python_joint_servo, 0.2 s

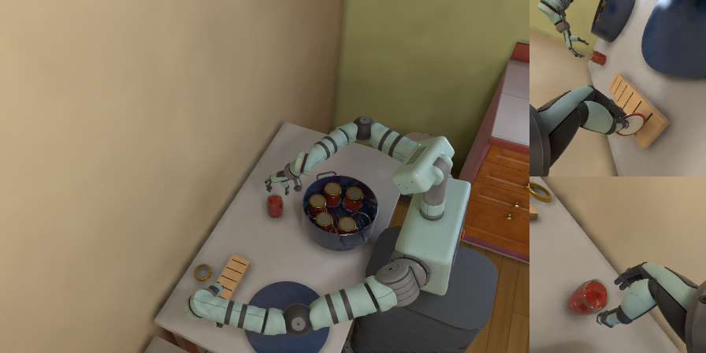R joints 90 43 -70 93 81 -87 91, 599 -51 967, 0 0 -100, 99 13 0, 55, tips 13 5 105, 18 73 105, 3 73 106. L joints 64 54 -17 39 129 -113 -68, 614 427 925, 28 0 -96, 0 100 0, 0, tips 13 -34 105, 18 -45 106, 3 -46 105. Torso joints 217. Base. Camera 104 938 2345, 32 -57 -76, -90 -44 -4
right.servo_j([1.576, 0.749, -1.228, 1.616, 1.417, -1.517, 1.588])
right.gripper.move(0.055)
right.move_thumb(0.013, 0.005, 0.105)
right.move_index(0.018, 0.073, 0.105)
right.move_middle(0.003, 0.073, 0.106)
left.servo_j([1.117, 0.951, -0.301, 0.679, 2.243, -1.979, -1.191])
left.gripper.move(0.000)
left.move_thumb(0.013, -0.034, 0.105)
left.move_index(0.018, -0.045, 0.106)
left.move_middle(0.003, -0.046, 0.105)
torso.move(0.217)
base.move(0.000, 0.000, 0.000)

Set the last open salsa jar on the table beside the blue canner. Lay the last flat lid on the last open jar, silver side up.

right.servo_j([1.550, 0.927, -1.175, 1.749, 1.497, -1.494, 1.481])
right.gripper.move(0.073)
right.move_thumb(0.013, -0.005, 0.105)
right.move_index(0.018, 0.083, 0.105)
right.move_middle(0.003, 0.084, 0.106)
left.servo_j([1.146, 0.962, -0.296, 0.678, 2.286, -2.027, -1.142])
left.move_thumb(0.014, -0.041, 0.102)
left.move_index(0.017, -0.040, 0.104)
left.move_middle(0.003, -0.045, 0.105)
